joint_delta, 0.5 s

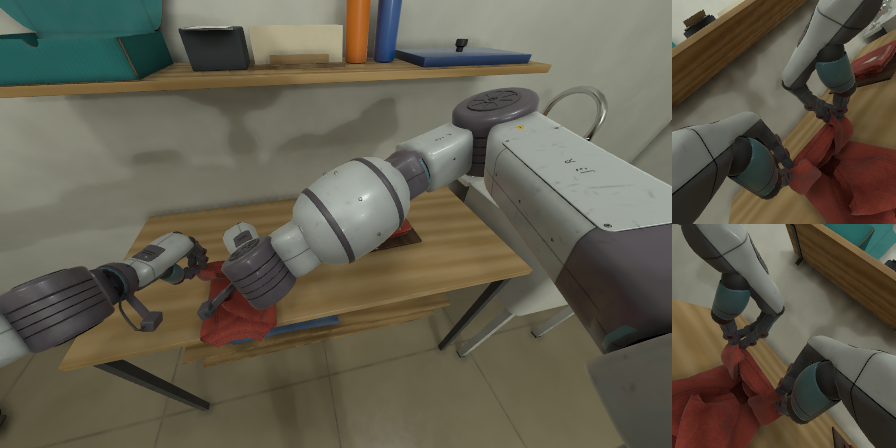R joints 121 25 -111 130 -159 85 -84, 619 81 145, 38 -3 -93, 88 32 35, 0, tips 19 45 154, 29 62 155, 6 62 153. L joints 82 74 -71 136 22 -50 54, 629 219 143, 39 -1 -92, -83 43 -35, 0, tips 23 -52 151, 32 -69 155, 6 -66 153. Torso joints 433. Base. Camera 217 -22 593, 71 -20 -68, -27 -96 0

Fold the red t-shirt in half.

R464477472532456556537500t506531488i498479491m500494497 L433528491539404506557500t502479491i498519492m500506497 B500500500
